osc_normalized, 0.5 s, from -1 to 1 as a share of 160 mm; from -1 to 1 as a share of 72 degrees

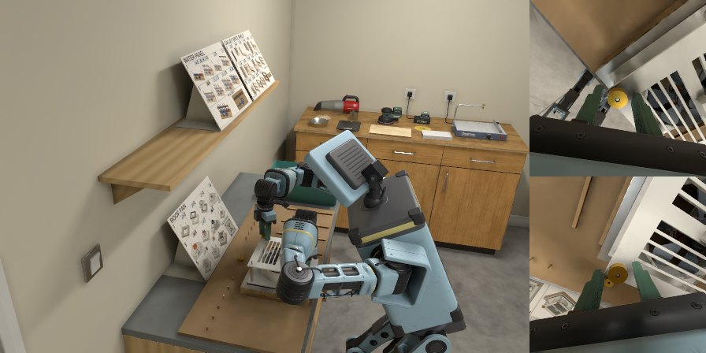R 512 -125 147, 0 1 -100, -54 84 1, 43. L 349 88 146, 1 0 -100, 55 -84 0, 43. Base. Camera 330 1455 1141, 11 -90 -42, -99 -12 2

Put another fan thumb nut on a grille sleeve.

[0.001, -0.012, 0.093, 0.000, 0.000, -0.004, 0.22, 0.003, 0.006, 0.090, 0.000, 0.000, 0.006, 0.22, 0.000, 0.000, 0.000]
